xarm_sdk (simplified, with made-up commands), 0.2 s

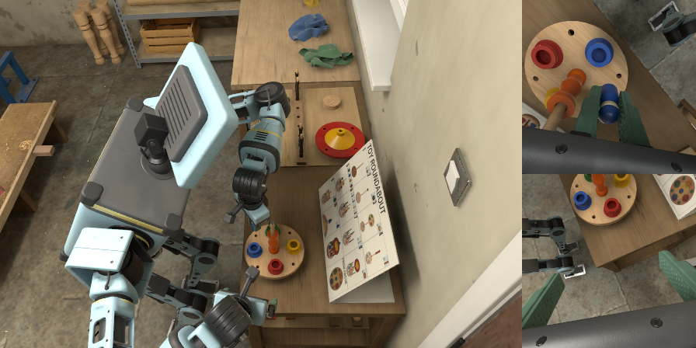R 412 -280 255, 4 54 -84, 100 -9 -1, 110. L 376 -19 164, -1 1 -100, -66 75 1, 20. Base. Camera 550 -625 1190, -14 61 -78, 99 14 -6
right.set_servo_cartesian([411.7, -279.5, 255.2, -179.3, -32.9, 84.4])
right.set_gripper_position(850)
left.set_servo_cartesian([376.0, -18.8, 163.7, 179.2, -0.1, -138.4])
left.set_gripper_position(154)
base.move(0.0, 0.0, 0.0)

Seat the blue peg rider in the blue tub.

right.set_servo_cartesian([411.7, -279.5, 255.6, -179.3, -32.9, 84.4])
left.set_servo_cartesian([373.1, -45.7, 130.7, 179.9, -0.4, -134.9])
left.set_gripper_position(0)
base.move(0.0, 0.2, 0.0)
